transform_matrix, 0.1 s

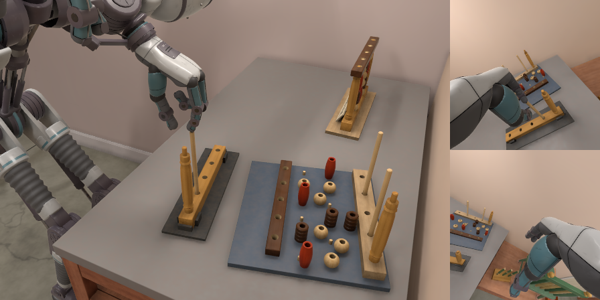R 642 -391 513, 0 0 -100, 100 0 0, 119, tips 21 -14 152, 30 130 154, 6 130 155. L 618 -111 223, 8 -2 -100, -97 -22 -7, 9, tips 21 -37 153, 24 -77 154, 9 -55 93. Base. Camera 1012 -674 627, -38 73 -57, 89 46 0
right matrix: 0.000 1.000 0.000 0.642 1.000 0.000 -0.004 -0.391 -0.004 0.000 -1.000 0.513; gripper: 0.119; thumb: 0.021 -0.014 0.152; index: 0.030 0.130 0.154; middle: 0.006 0.130 0.155
left matrix: 0.221 -0.972 0.078 0.618 -0.974 -0.224 -0.024 -0.111 0.041 -0.071 -0.997 0.223; gripper: 0.009; thumb: 0.021 -0.037 0.153; index: 0.024 -0.077 0.154; middle: 0.009 -0.055 0.093
base: 0.000 0.000 0.000

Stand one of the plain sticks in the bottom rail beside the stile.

right matrix: 0.000 1.000 -0.001 0.644 1.000 0.000 -0.003 -0.391 -0.003 -0.001 -1.000 0.512
left matrix: 0.222 -0.973 0.056 0.618 -0.975 -0.223 -0.020 -0.110 0.032 -0.050 -0.998 0.214; gripper: 0.011; index: 0.023 -0.082 0.156; middle: 0.009 -0.055 0.092
